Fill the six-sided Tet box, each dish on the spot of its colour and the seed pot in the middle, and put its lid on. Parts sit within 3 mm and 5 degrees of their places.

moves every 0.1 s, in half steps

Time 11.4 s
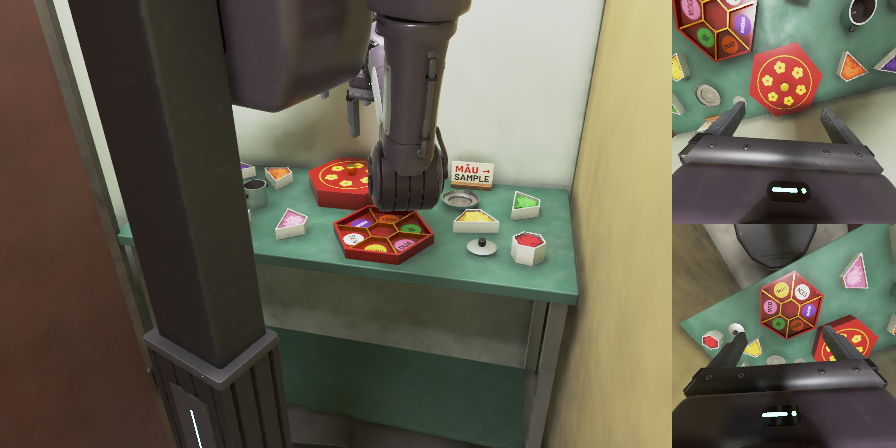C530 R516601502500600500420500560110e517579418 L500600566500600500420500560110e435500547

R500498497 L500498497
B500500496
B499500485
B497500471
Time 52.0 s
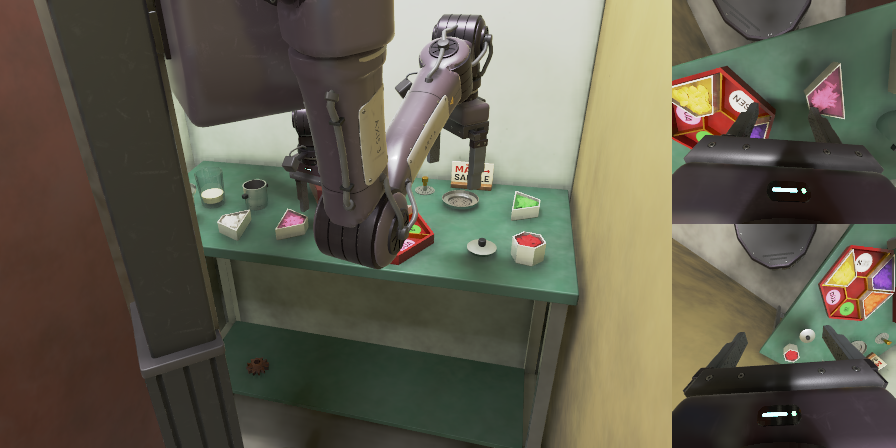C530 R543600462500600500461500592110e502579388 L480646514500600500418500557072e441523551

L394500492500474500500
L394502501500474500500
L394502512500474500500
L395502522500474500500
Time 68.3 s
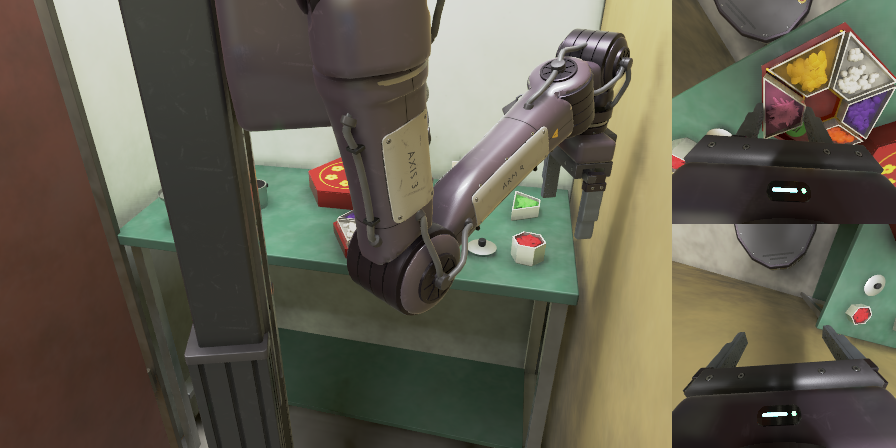C530 R575600423500600500496500600110e511579368 L527649499500600501432499574056e504521543

L497520497
L497514497
L499510499
L499506499
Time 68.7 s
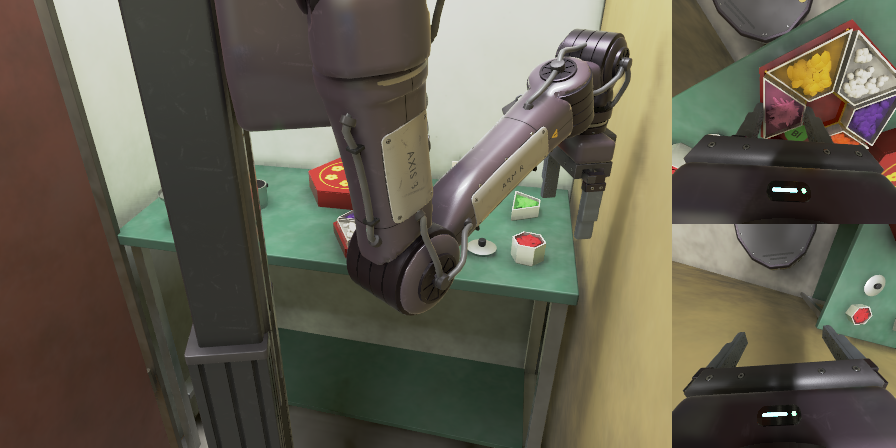C530 R575600423500600500496500600110e511579368 L527653499500600501433500574056e505524542

L499504499
hold
hold
L499504499500500500516
hold
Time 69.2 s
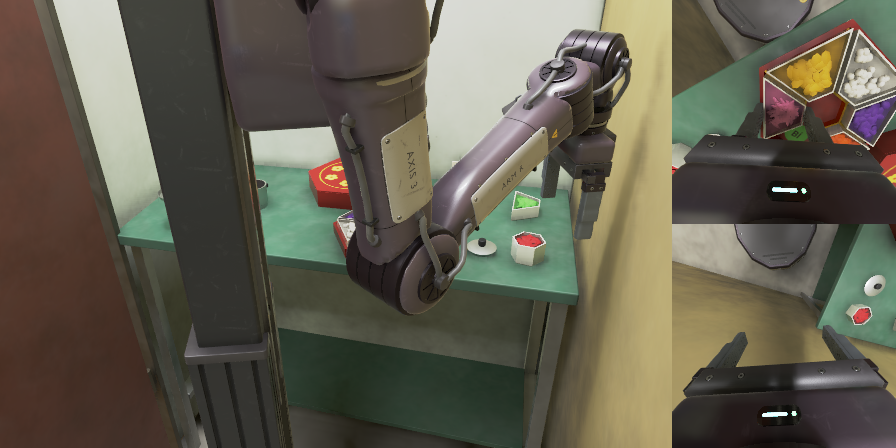C530 R575600423500600500496500600110e511579368 L527653499500600500433500574056e505524542

hold
hold
hold
hold
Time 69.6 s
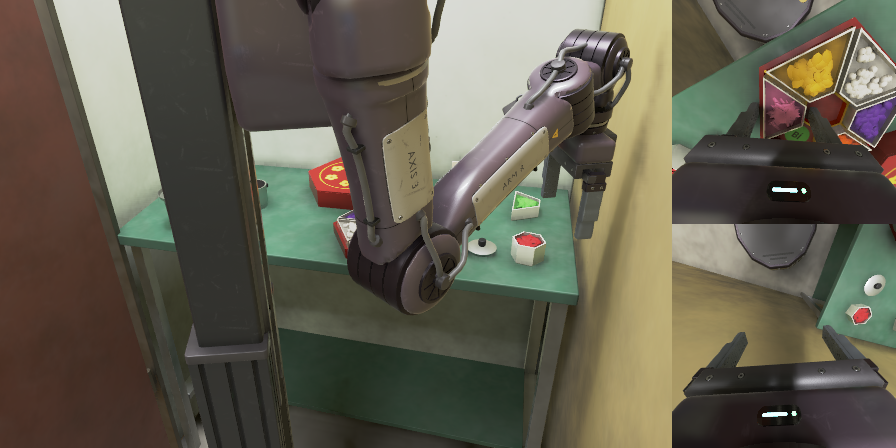C530 R575600423500600500496500600110e511579368 L527654499500600500433500574072e506524542

L497490497
L497478497
L504464501
L513450504500498500500
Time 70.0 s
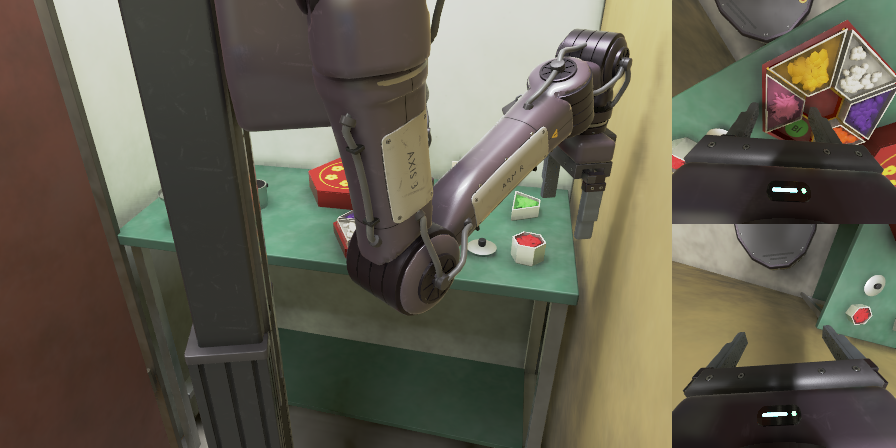C530 R575600423500600500496500600110e511579368 L528648499500600500432500574072e504521543

L530450510500494500500
L554460520500490500500
L572476530500486500500
L586492536500482500500
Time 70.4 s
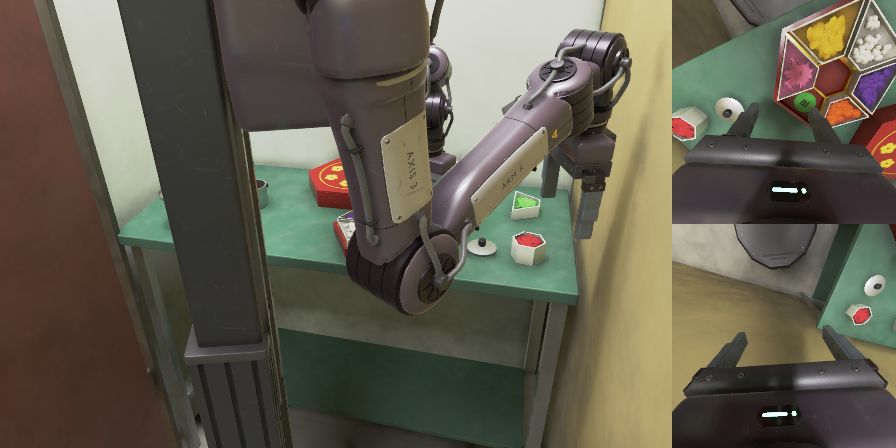C530 R575600423500600500496500600110e511579368 L541641504500600500426500567072e503517544

L596502537500482500500
L597502539500482500500
L594502539500482500500
L596502537501482499500e552526482
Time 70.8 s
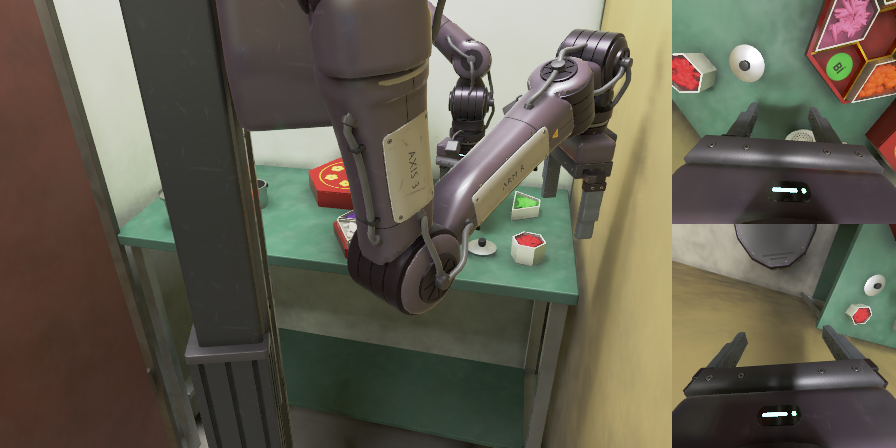C530 R575600423500600500496500600110e511579368 L562642514500600499417500556072e511522542

L597502539503482500500e558522479
L596502540500482500500
L596504540500482500500
L594504539501482499500
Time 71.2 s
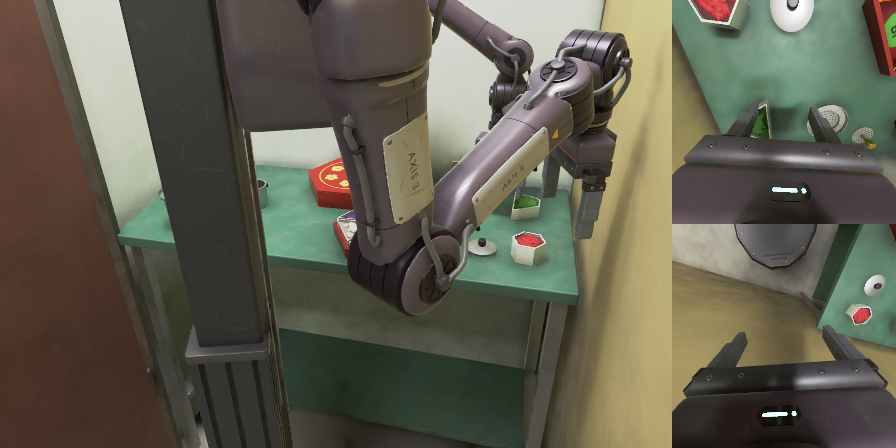C530 R575600423500600500496500600110e511579368 L584643523500600500410500544072e524528536

L587508535501482499500
L575514530501486499500
L554516523501490499500
L531512514501494499500
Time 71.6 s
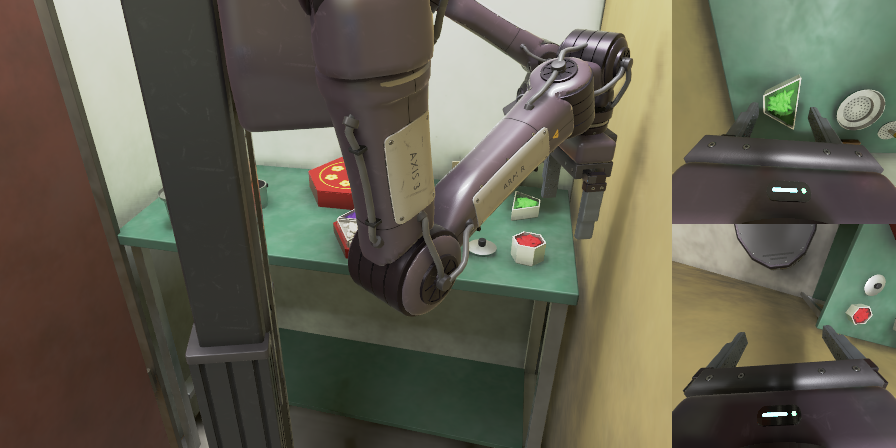C530 R575600423500600500496500600110e511579368 L599646529500600500406500535072e537534527

L511508506
L501502501
hold
hold
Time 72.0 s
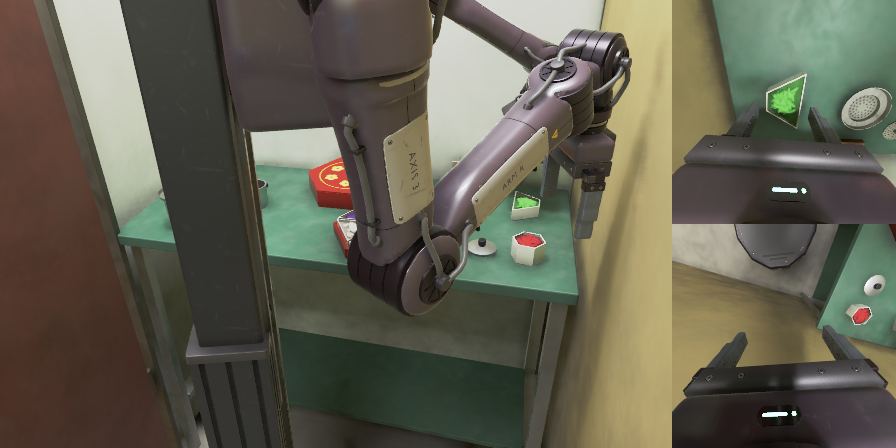C530 R575600423500600500496500600110e511579368 L600647530500600500406500535072e539535525

L497498497500498500500
hold
hold
L497516497
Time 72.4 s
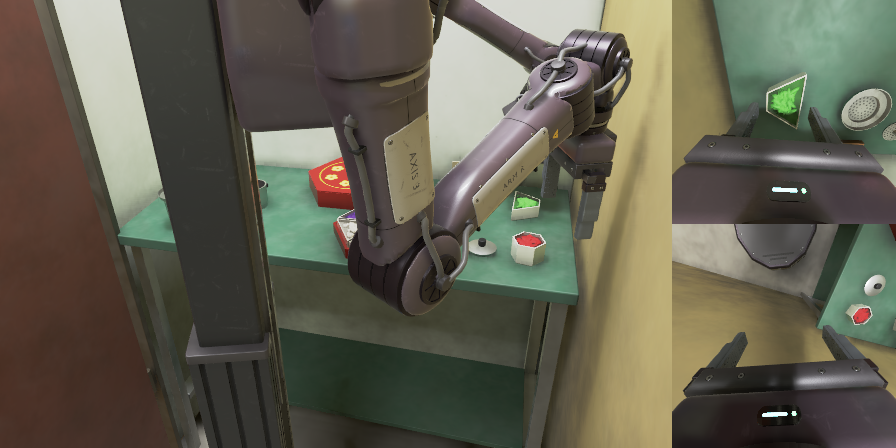C530 R575600423500600500496500600110e511579368 L600648530500600500406500534072e539535525

L499532496
L499532496
L497524497e510526473
L496512499
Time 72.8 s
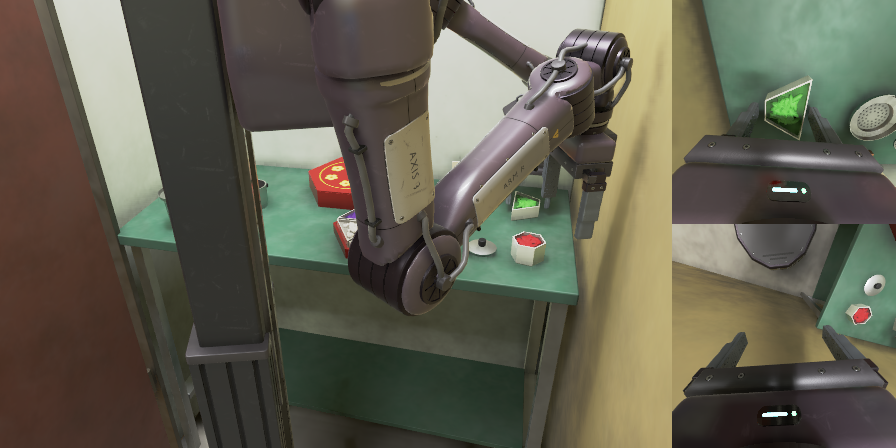C530 R575600423500600500496500600110e511579368 L600655529500600500406500534072e541540520

hold
L497496497
hold
hold
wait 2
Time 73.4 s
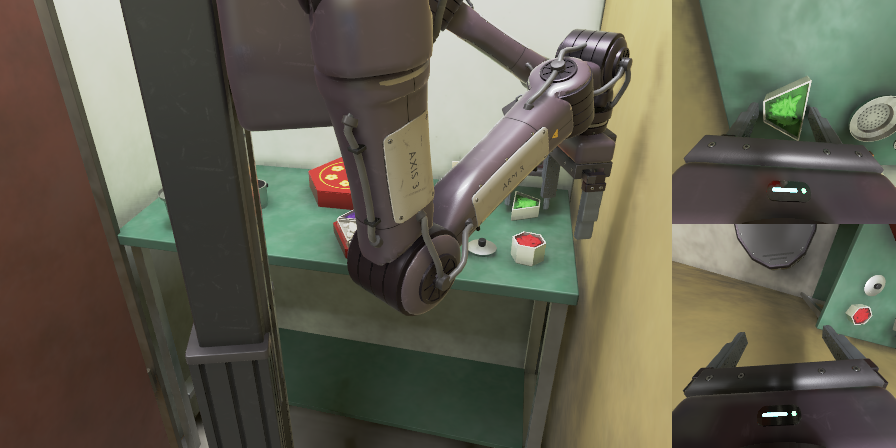C530 R575600423500600500496500600110e511579368 L600655529500600500406500534072e541540520

L499496496
hold
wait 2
L497498497500500500480
hold
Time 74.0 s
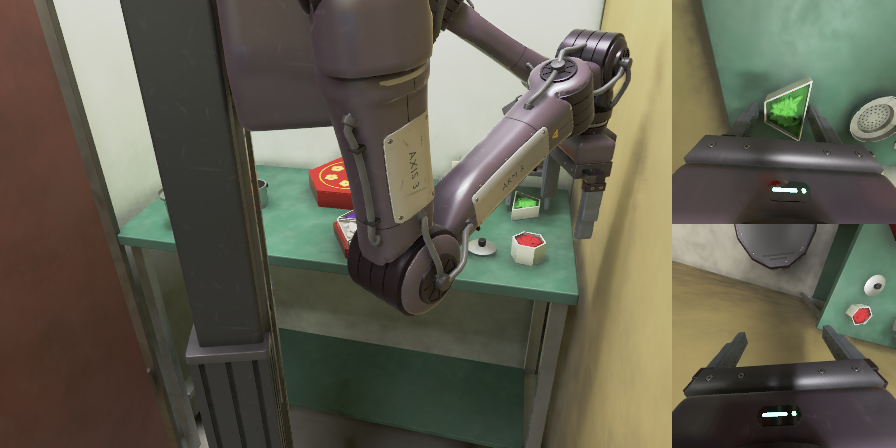C530 R575600423500600500496500600110e511579368 L600655529500600500406500534072e541540519

L496496499
hold
hold
hold
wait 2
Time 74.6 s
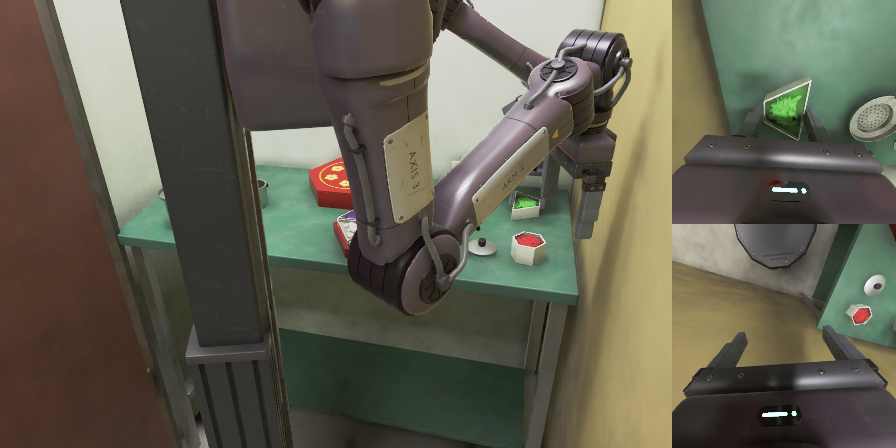C530 R575600423500600500496500600110e511579368 L600655529500600500406500534056e541540520

L497492497
L494480497500502500500
L486468494500512500500
L470462493500528500500
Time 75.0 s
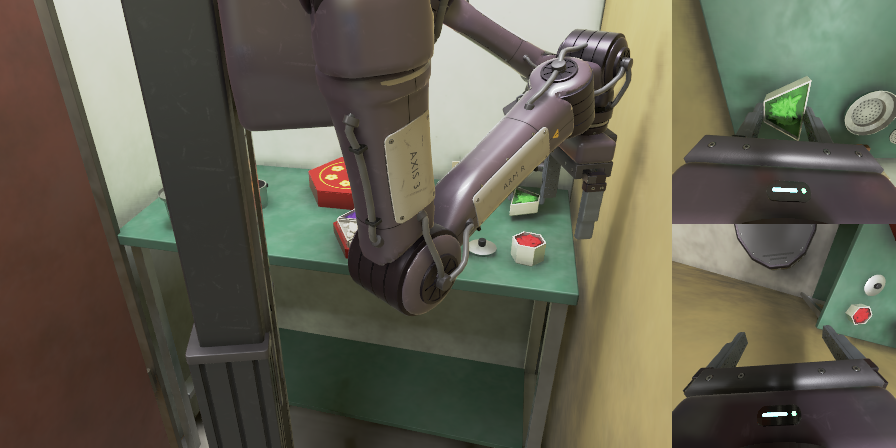C530 R575600423500600500496500600110e511579368 L598650528500600500409500541056e538538523

L452464488500550500500
L434474484500568500500
L421484480500580500500
L415488480500586500500
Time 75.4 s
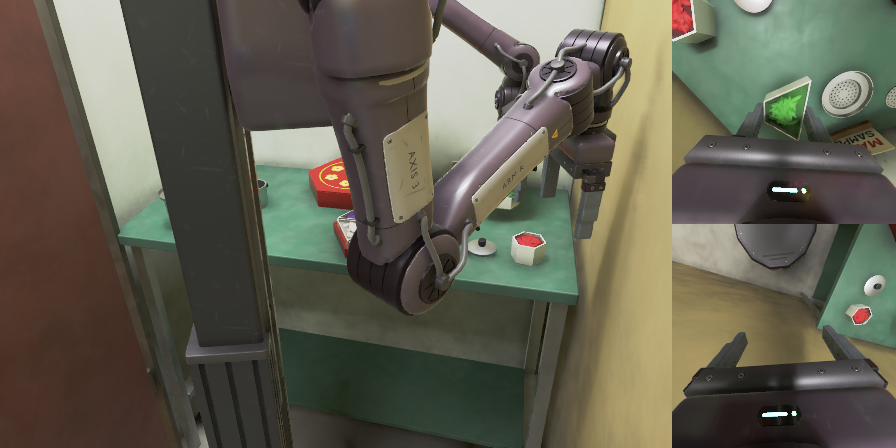C530 R575600423500600500496500600110e511579368 L584646525500600500442500582056e527531534

L417490481500588500500
L415490480500590500500e459466527
L415492480501590501500e463466522
L418490480500590500500
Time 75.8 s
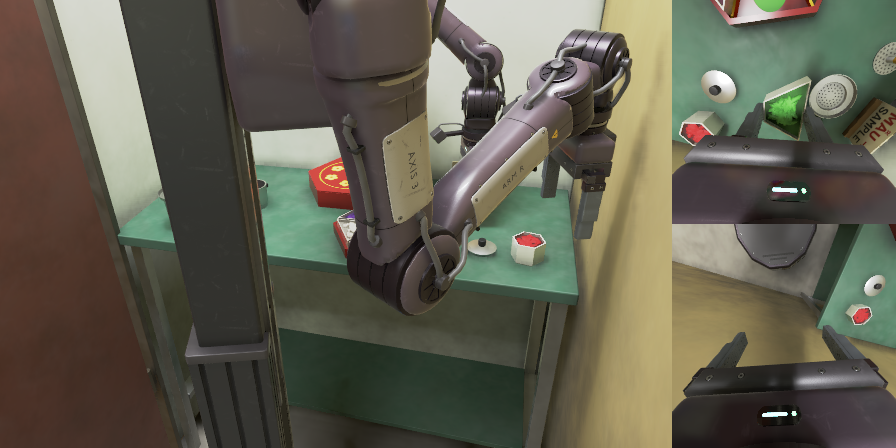C530 R575600423500600500496500600110e511579368 L566644521500600500507500600056e517523540

L417490478500590500500
L415490480500588500500
L415492480501588501500
L415494480501590501500
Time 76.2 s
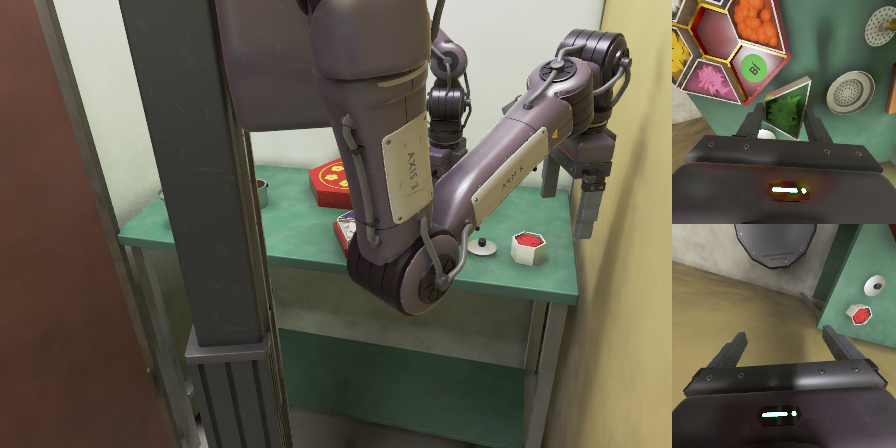C530 R575600423500600500496500600110e511579368 L547643517500600501568499573056e506517543

L420496481499586501500
L427500482499578501500
L442502487500562500500
L462502490500542500500
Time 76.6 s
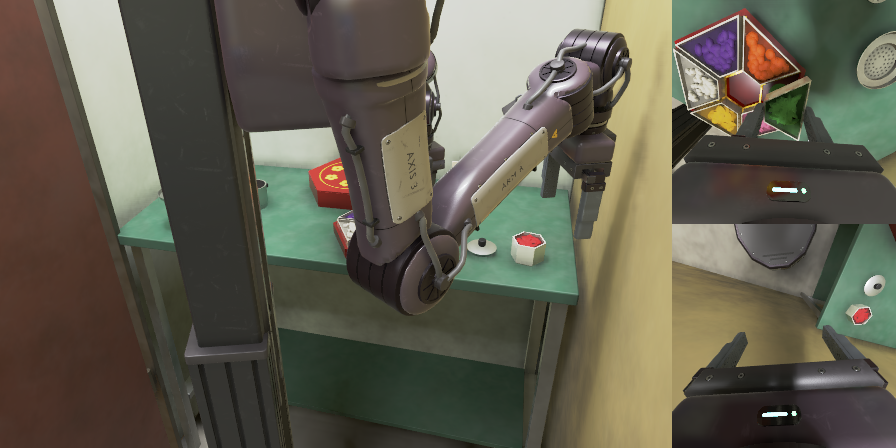C530 R575600423500600500496500600110e511579368 L533643514500600500596500529056e500513545

L477500494500524500500
L492498494500510500500
hold
hold
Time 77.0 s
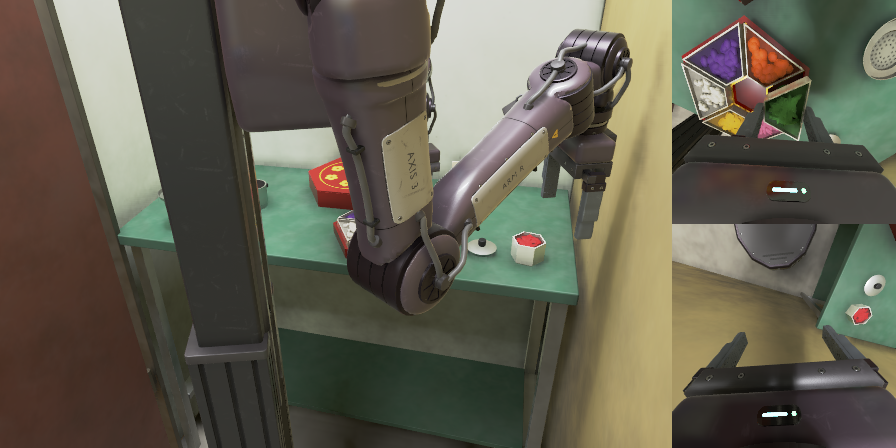C530 R575600423500600500496500600110e511579368 L532643513500600500598500522056e499513545

L499498499
hold
hold
L497500500
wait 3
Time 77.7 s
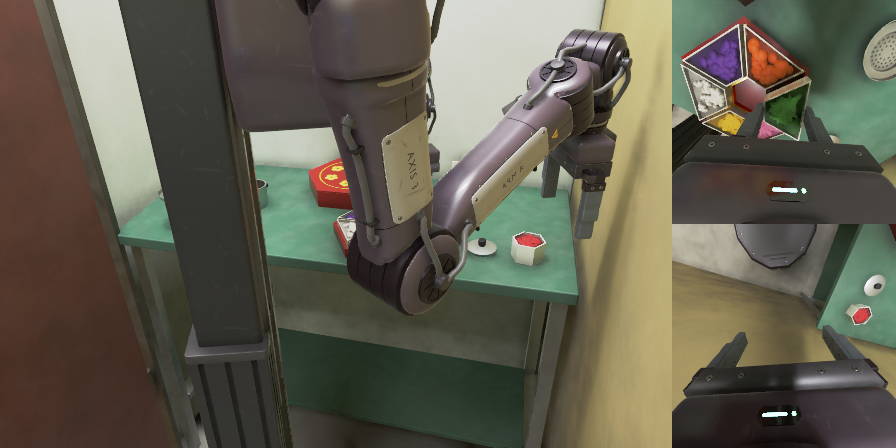C530 R575600423500600500496500600110e511579368 L531643514500600500598500522056e499513545

L499506496
L497514494
L499522496
L499524499
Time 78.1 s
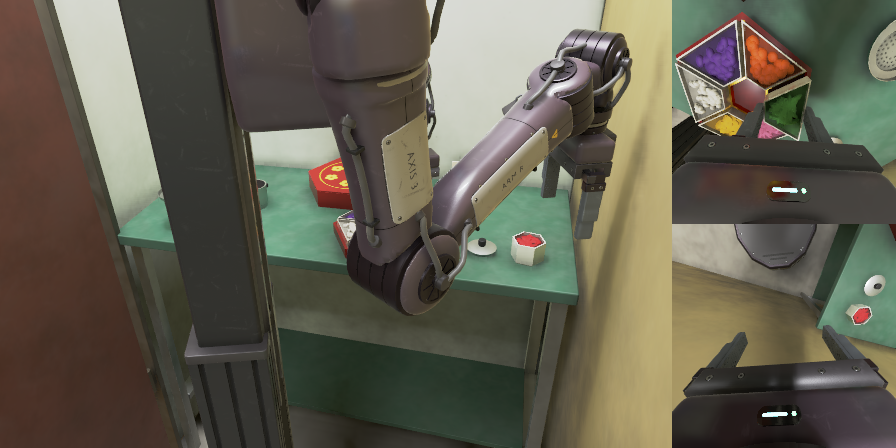C530 R575600423500600500496500600110e511579368 L532647513500600500598500522056e501515544

L499524499
L497520497
L497514497
L499510499
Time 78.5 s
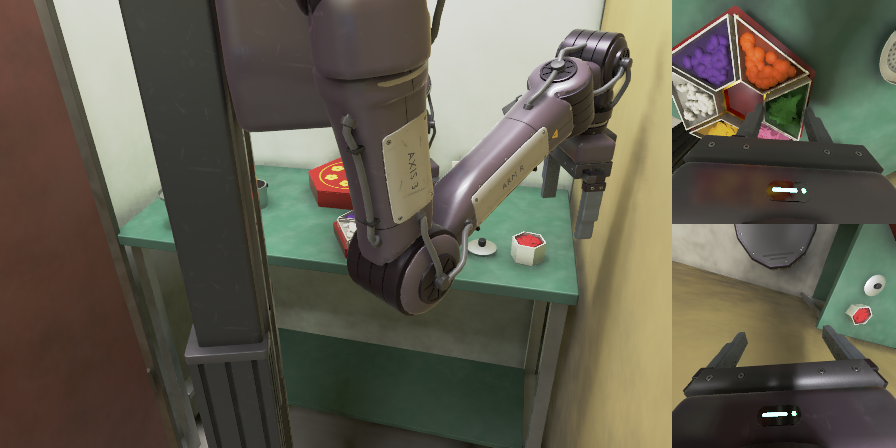C530 R575600423500600500496500600110e511579368 L531652513500600500598500522056e503518544

L499506499
L499504499
hold
hold
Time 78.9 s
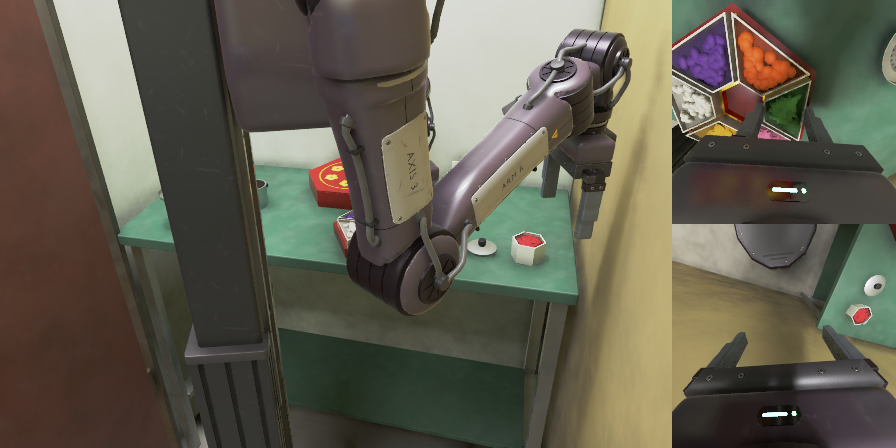C530 R575600423500600500496500600110e511579368 L531653513500600500598500522056e504519543

hold
L499500499500500500516
hold
hold
hold
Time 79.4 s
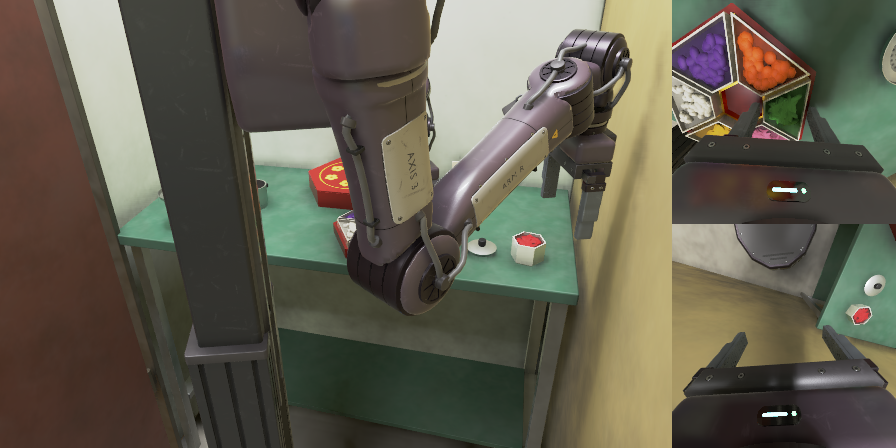C530 R575600423500600500496500600110e511579368 L532653513500600500598500522072e504519543

hold
hold
L499492499
L500478497
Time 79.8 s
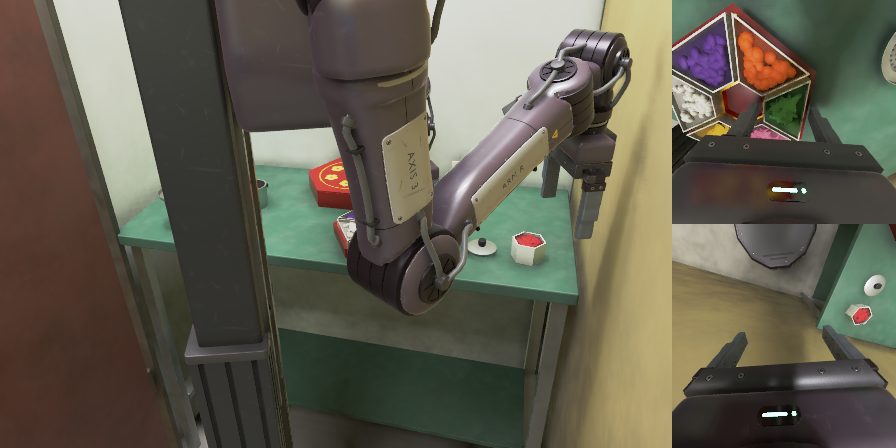C530 R575600423500600500496500600110e511579368 L532652513500600500598500522072e504519543

L506464489500494500500
L516456473500488500500
L531460455500478500500
L550474434500466500500e541518493
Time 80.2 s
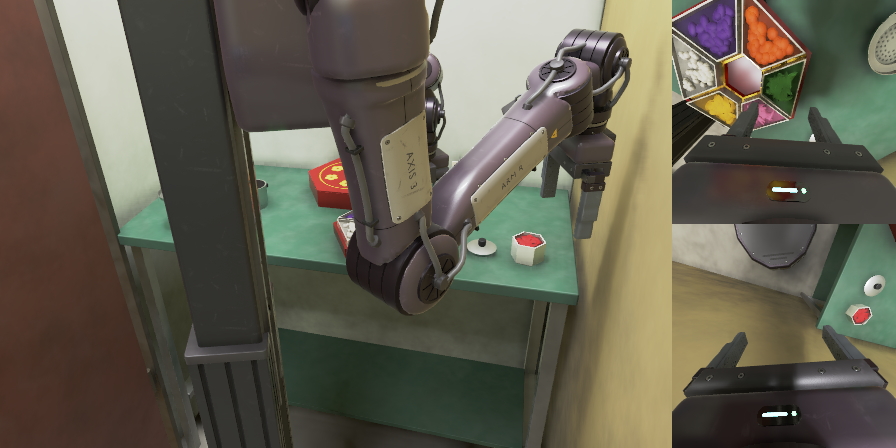C530 R575600423500600500496500600110e511579368 L537644506500600500594500535072e503516544

L567486423500458500500
L578492423500452500500
L584496428501448501500
L592498440500448500500
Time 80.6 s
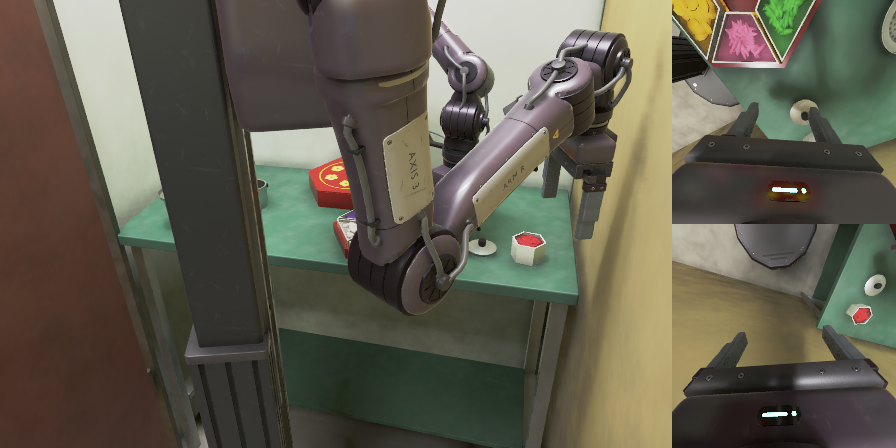C530 R575600423500600500496500600110e511579368 L555643490500600500575500566072e518525539

L599498453501450499500
L602498467501454499500
L601498477500464500500e564522457
L593502487500474500500e558516457
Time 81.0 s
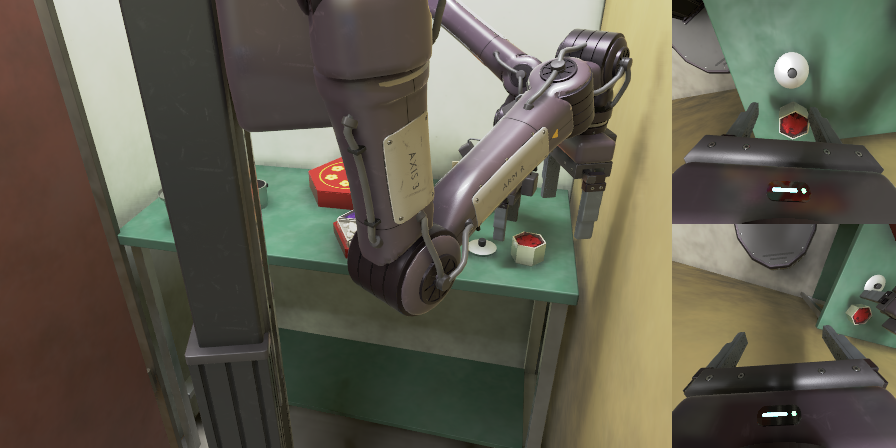C530 R575600423500600500496500600110e511579368 L578643484500600500552500586072e532532530

L574504492500484500500e546514464
L547504496
L523502497
L507500499
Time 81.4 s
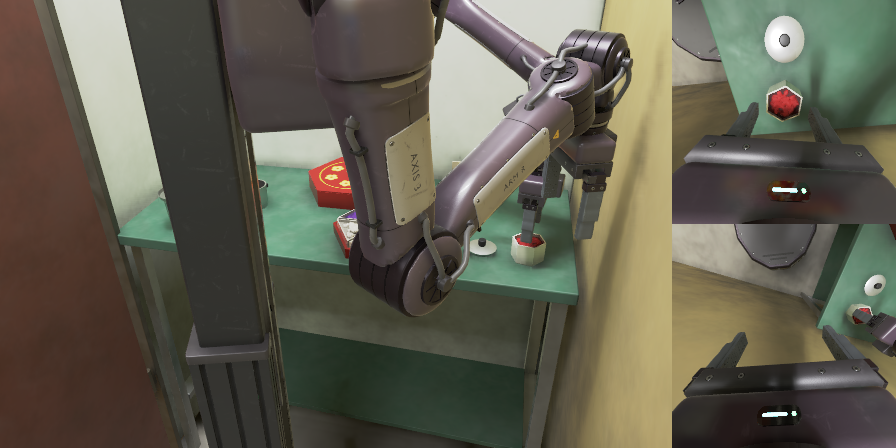C530 R575600423500600500496500600110e511579368 L587644483499600500547500588072e539535525

hold
hold
hold
L499516499
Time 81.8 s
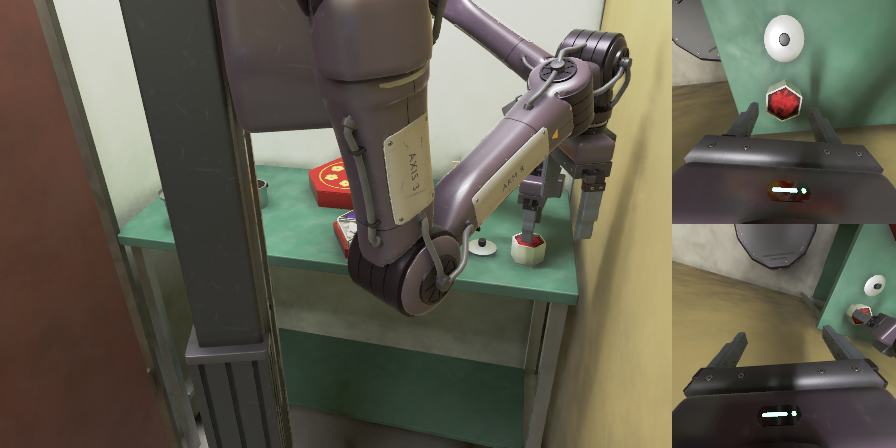C530 R575600423500600500496500600110e511579368 L587644483500600500547500588072e539535524

L497532500
L496534499
L497526497
L499512499
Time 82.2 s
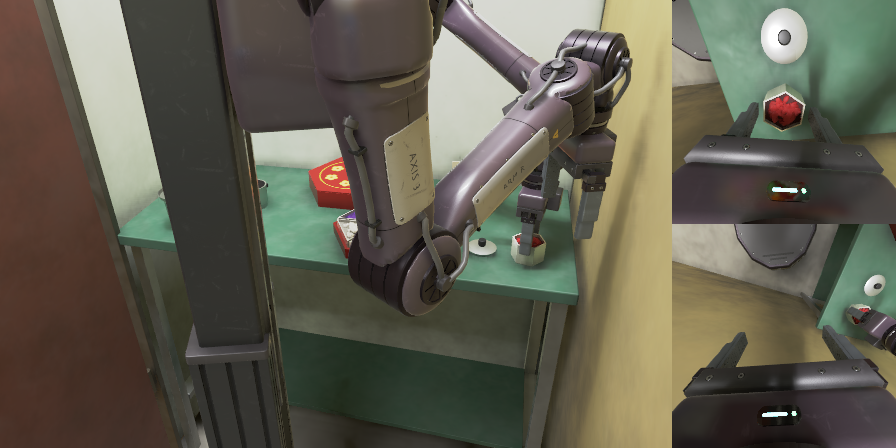C530 R575600423500600500496500600110e511579368 L587651484500600500547500588072e540538522

hold
L497498497
hold
L499498499501502499479
L499498499
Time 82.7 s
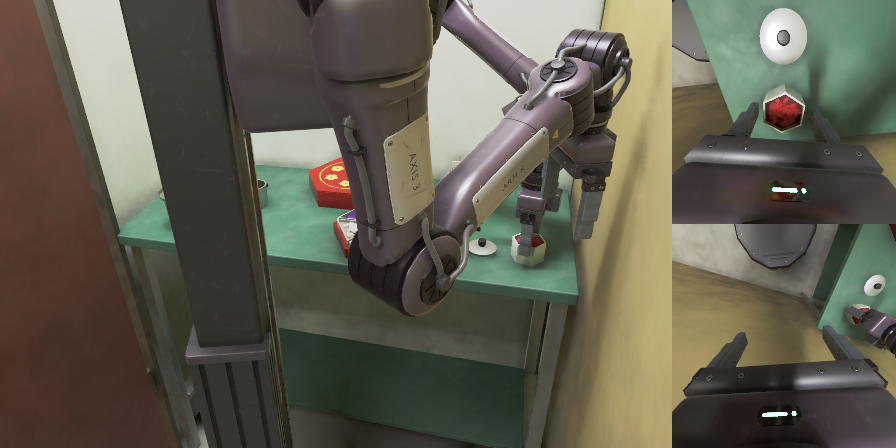C530 R575600423500600500496500600110e511579368 L587651484500600501548499588072e540538522

L499498499500500500500
hold
hold
hold
L497496497
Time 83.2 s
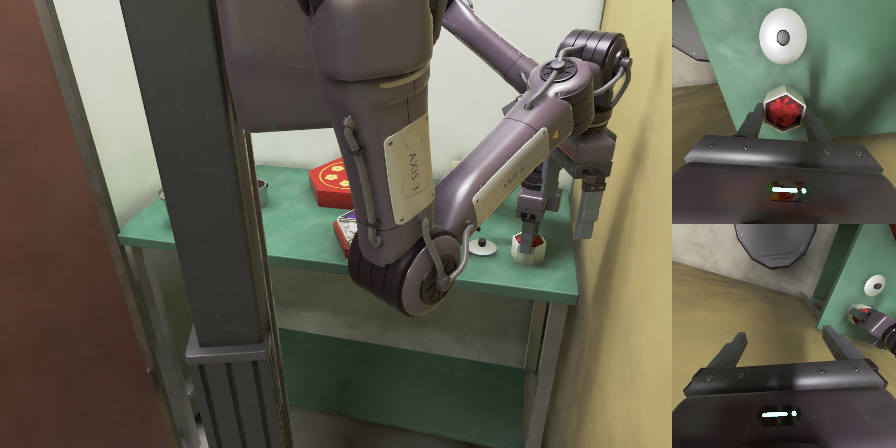C530 R575600423500600500496500600110e511579368 L587651484500600500548500588055e540538522

L496486499
L494472500
L480458506500498500500
L462450512500496500500
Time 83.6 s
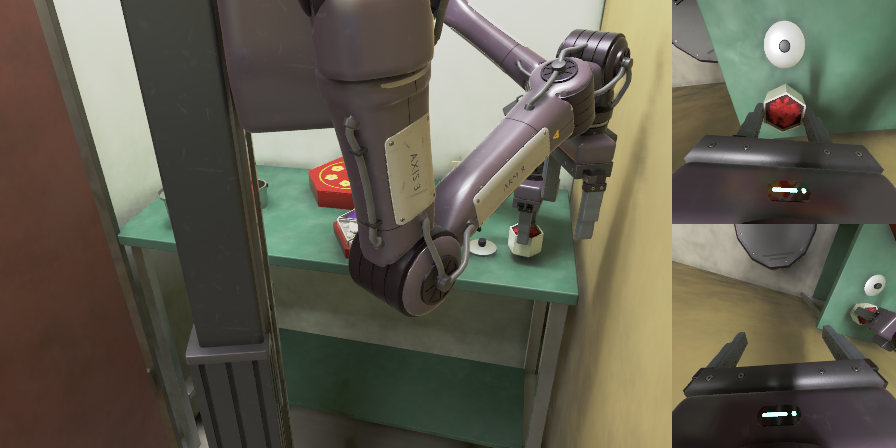C530 R575600423500600500496500600110e511579368 L584645485500600500547500588055e538536525

L438456522500494500500
L419468529500494500500
L406480533500494500500e437466545
L399488535500492500500e432464542
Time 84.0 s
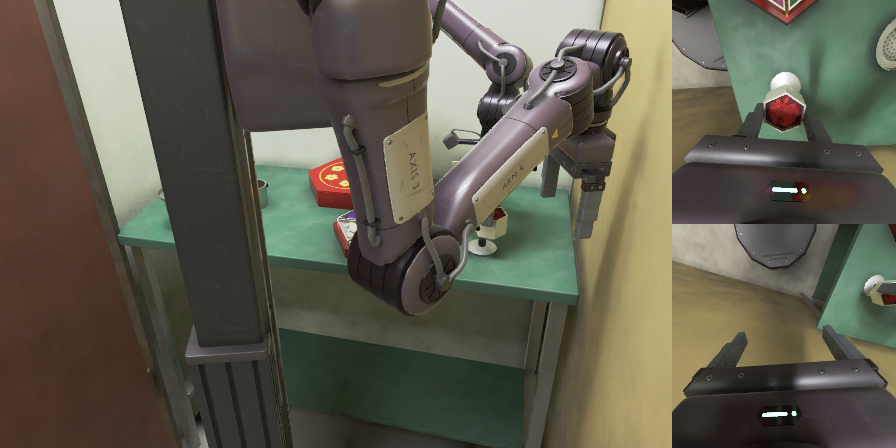C530 R575600423500600500496500600110e511579368 L566639491500600500543500590055e525529535

L398494536500492500500e429464536
L398496536500492500500
L399494535500492500500
L398496536500492500500
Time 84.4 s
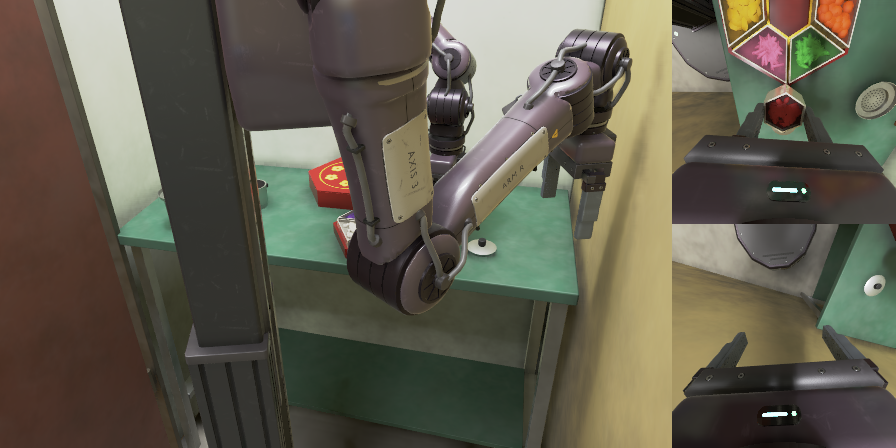C530 R575600423500600500496500600110e511579368 L544638500500600500537500593055e509520542

L398498536500492500500
L399502535499492501500
L409504533500494500500
L419506529500494500500
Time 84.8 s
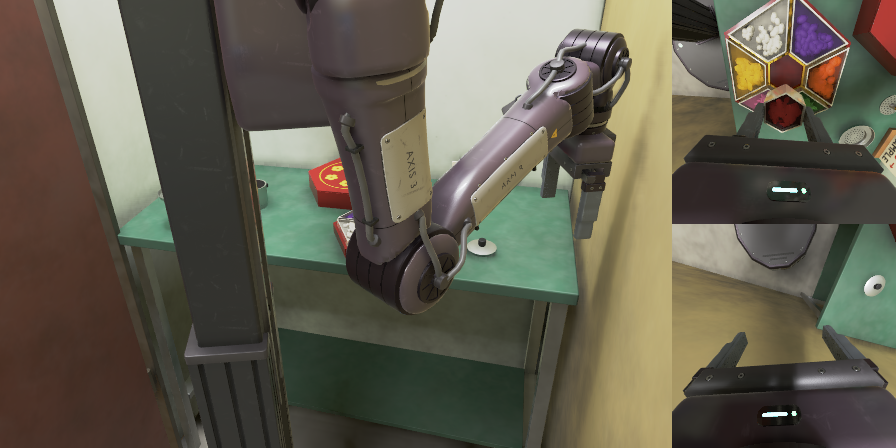C530 R575600423500600500496500600110e511579368 L523639508500600500532500595055e496510545

L440506519
L463504511500498500500
L483502506
hold
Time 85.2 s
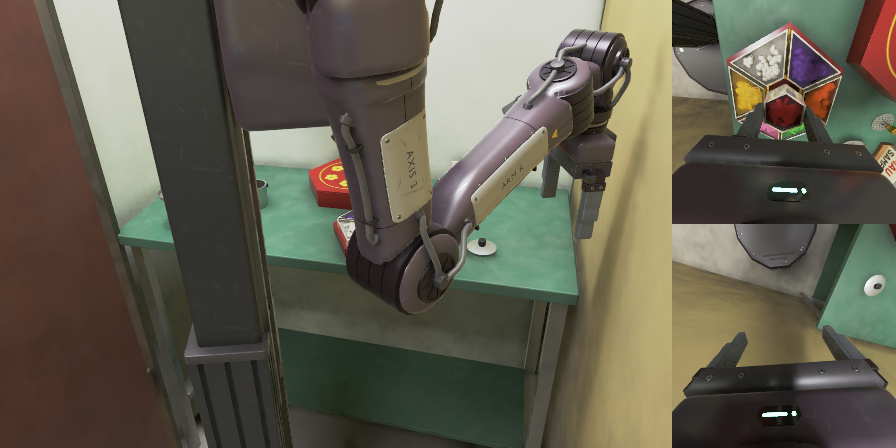C530 R575600423500600500496500600110e511579368 L517640510500600500530500595055e493506545

hold
hold
L497506497500498500500
L496514496
L497522497
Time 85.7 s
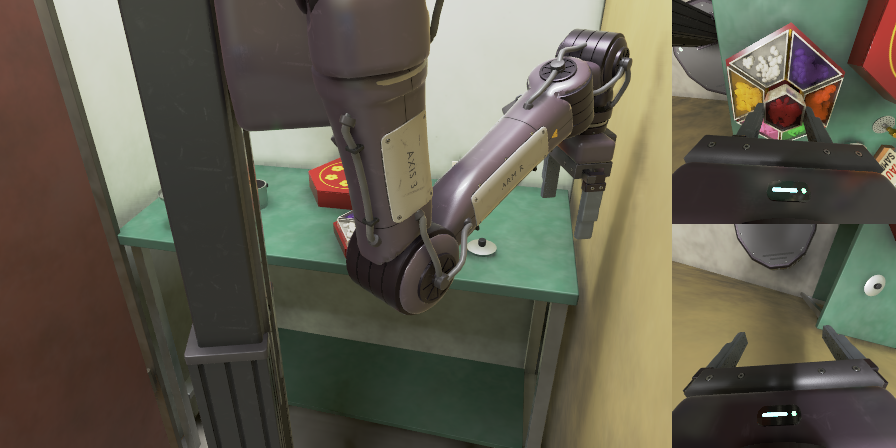C530 R575600423500600500496500600110e511579368 L516642510500600500529500596055e494508545

L500526497
L499524499
L497520497
L499514499
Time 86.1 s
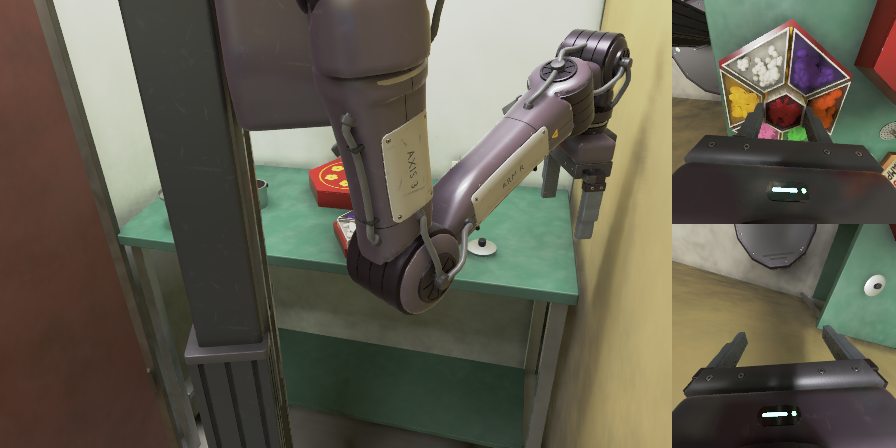C530 R575600423500600500496500600110e511579368 L516647510500600500529500596055e497512545

L499510499
L497506497
L497504497
hold
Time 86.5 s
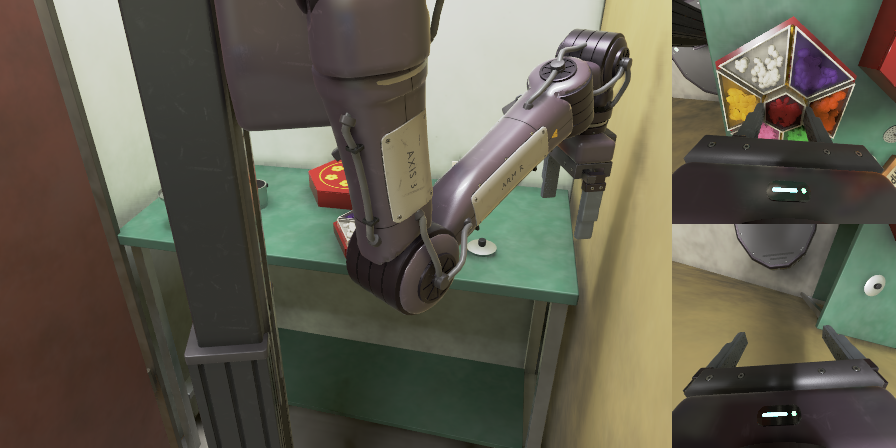C530 R575600423500600500496500600110e511579368 L516649510500600500529500596055e497514544

L499500499
hold
hold
L499500499500500500513
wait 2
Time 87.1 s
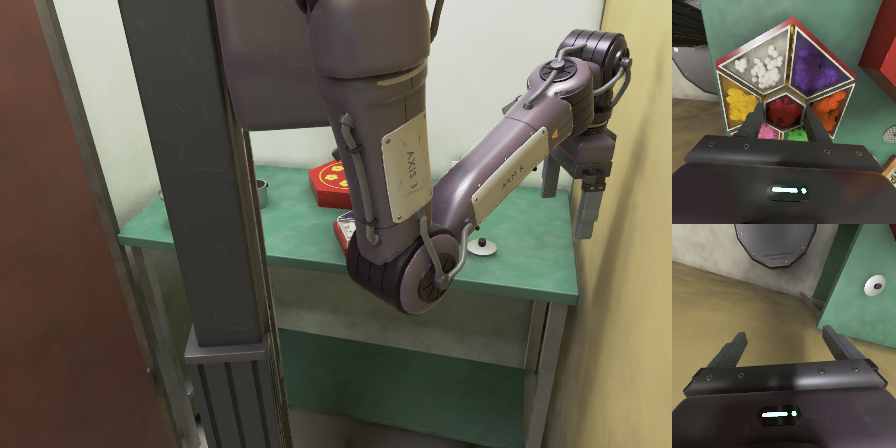C530 R575600423500600500496500600110e511579368 L516649510500600500529500596055e497514544

hold
hold
hold
L499492499
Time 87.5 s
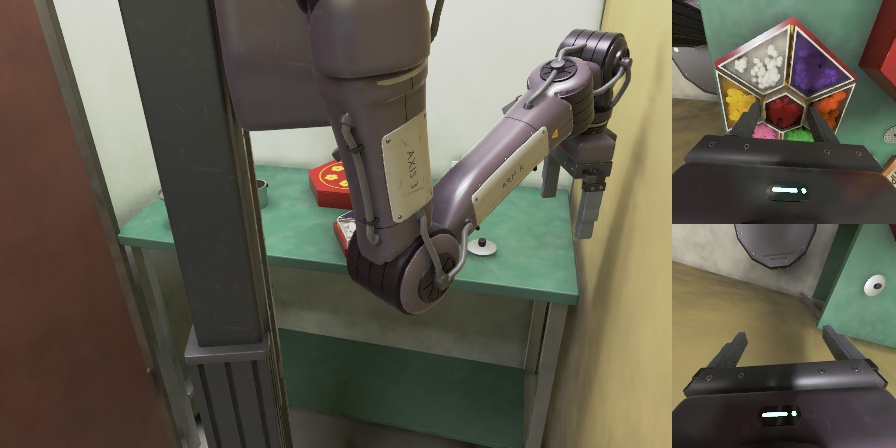C530 R575600423500600500496500600110e511579368 L516649510500600500529500596068e498514544

L499480499
L496466507
L491458523
L487458544
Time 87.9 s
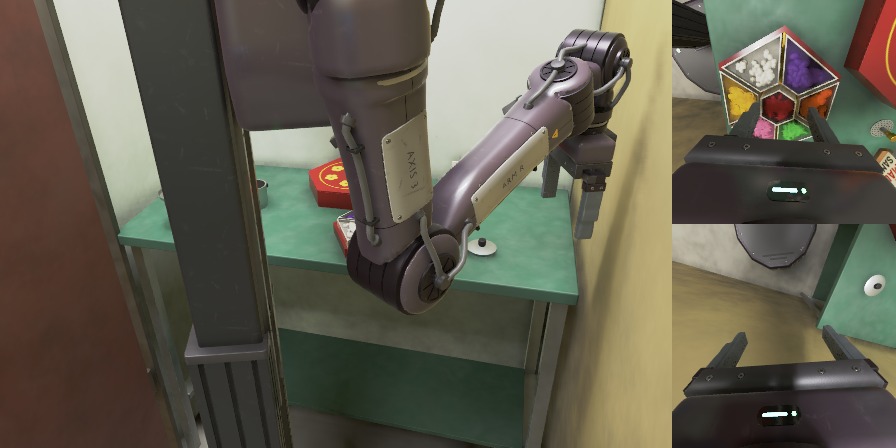C530 R575600423500600500496500600110e511579368 L515642514500600500529500596068e494508545

L483466568
L477476585e462454495
L474484596e466464494
L474490602
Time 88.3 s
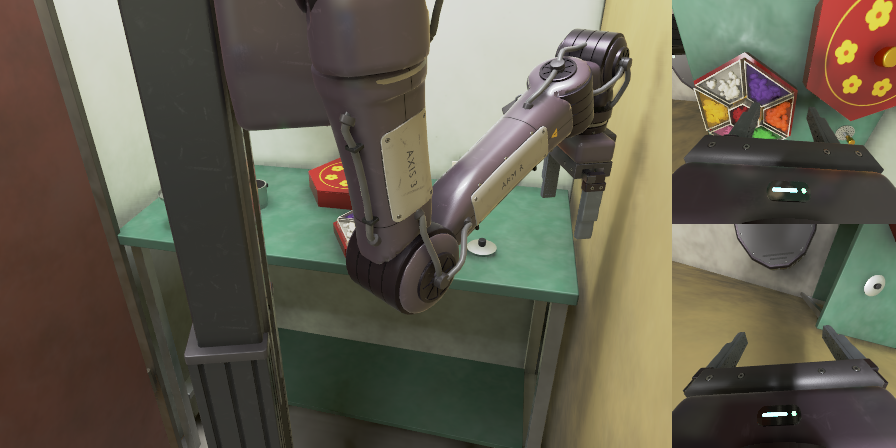C530 R575600423500600500496500600110e511579368 L511637533500600500529500596068e486498544

L472492603
L474492602
L474492602
L474496596
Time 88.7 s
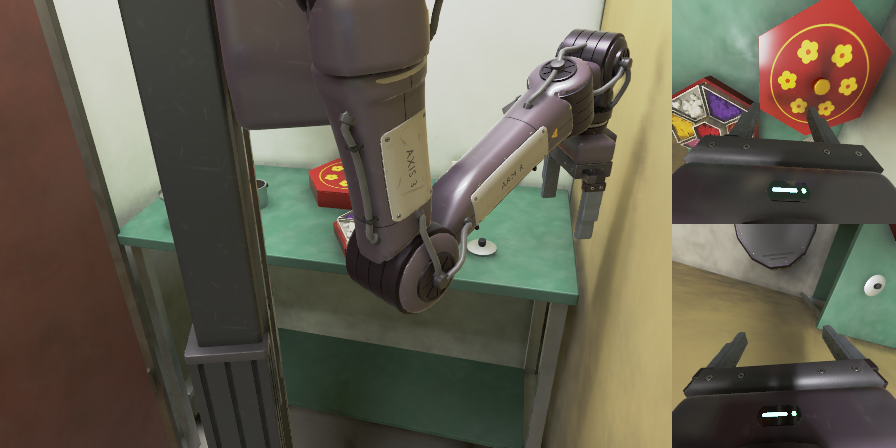C530 R575600423500600500496500600110e511579368 L505636556500600500529500596068e484495543

L478502583
L484504564
L487504541
L491502520
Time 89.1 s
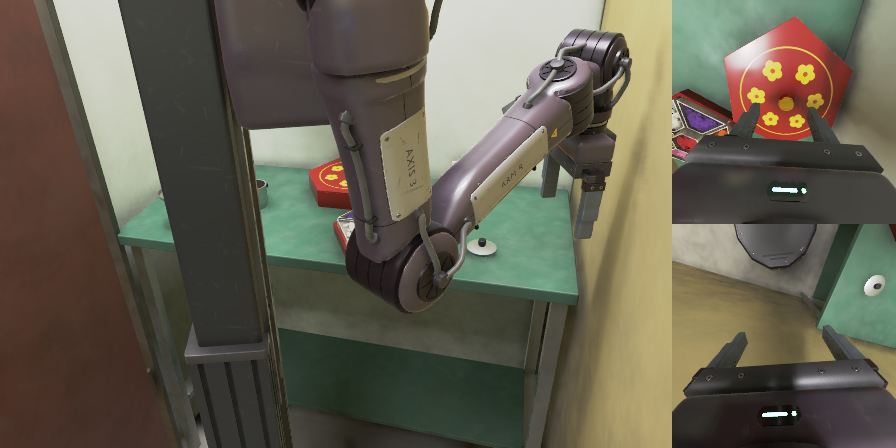C530 R575600423500600500496500600110e511579368 L502638569500600500530500596068e486497544

L497500506
hold
hold
hold
L499516499
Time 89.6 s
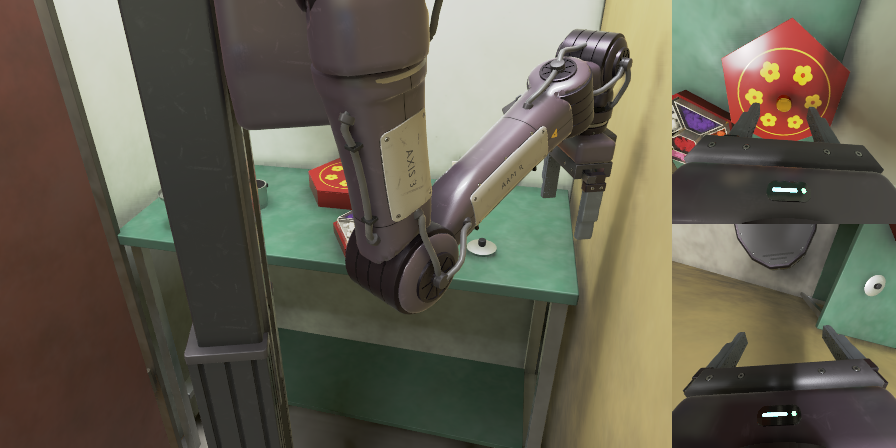C530 R575600423500600500496500600110e511579368 L502638569500600500529500596068e486497544

L501534499501502499500
L500538497
L500532497
L499524499500500500500
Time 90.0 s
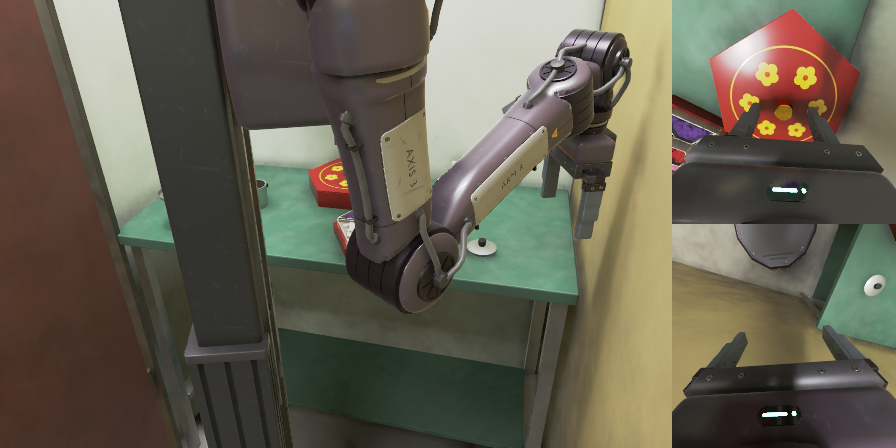C530 R575600423500600500496500600110e511579368 L502645569500600500530500595068e490504545

L499514499
L497506497
hold
hold
